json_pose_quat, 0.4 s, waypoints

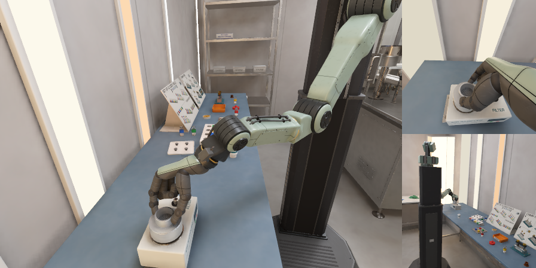R 593 -566 132, 47 -14 -87, -29 -96 0, 27, tips 21 26 149, 19 88 150, 8 54 76, -14 52 68. Base. Camera 966 -377 532, -89 -21 -41, -21 98 -4
{"arm": {"position": [0.593, -0.566, 0.132], "rotation": [0.039, 0.956, -0.139, 0.254], "gripper": 0.027, "thumb": [0.021, 0.026, 0.149], "index": [0.019, 0.088, 0.150], "middle": [0.008, 0.054, 0.076], "ring": [-0.014, 0.052, 0.068]}, "base": [0.000, 0.000, 0.000]}

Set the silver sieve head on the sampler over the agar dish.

{"arm": {"position": [0.592, -0.563, 0.130], "rotation": [0.108, 0.891, -0.346, 0.275], "gripper": 0.011, "thumb": [0.021, 0.039, 0.146], "index": [0.022, 0.073, 0.147]}}
